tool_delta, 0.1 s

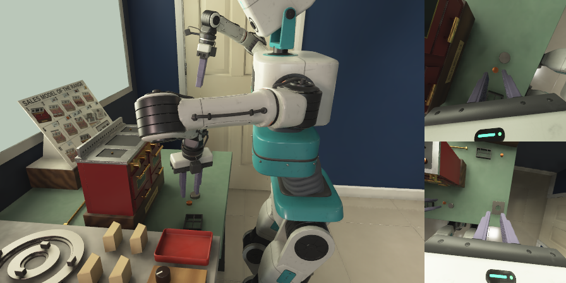R -57 228 1205, -20 98 3, 12 0 99, 28. L -83 530 829, -10 97 23, 92 0 40, 38. Base. Camera 592, 0 38 92, 100 1 0

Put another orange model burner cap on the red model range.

R500500500 L501500516500501500500 B500500500
